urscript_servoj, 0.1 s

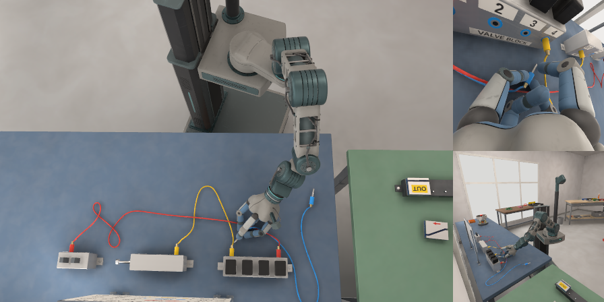R joints 15 51 43 103 35 -6 127, 263 -605 16, -30 -73 -61, -92 38 0, 8, tips 0 -12 159, 37 0 157, 0 15 158, 24 0 99. Torso joints 552. Base. Camera 307 -721 1292, -15 27 -95, 94 35 -5
servoj([0.2590, 0.8873, 0.7506, 1.7910, 0.6158, -0.1018, 2.2213])
rq_move(242)
set_thumb([0.000, -0.012, 0.159])
set_index([0.037, 0.000, 0.157])
set_middle([0.000, 0.015, 0.158])
set_ring([0.024, 0.000, 0.099])
set_torso([0.552])
set_base([0.000, 0.000, 0.0000])

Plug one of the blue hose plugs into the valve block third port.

servoj([0.2613, 0.8849, 0.7545, 1.7891, 0.6140, -0.0939, 2.2190])
rq_move(255)
set_thumb([0.000, -0.014, 0.157])
set_index([0.036, 0.000, 0.158])
set_middle([0.000, 0.008, 0.155])
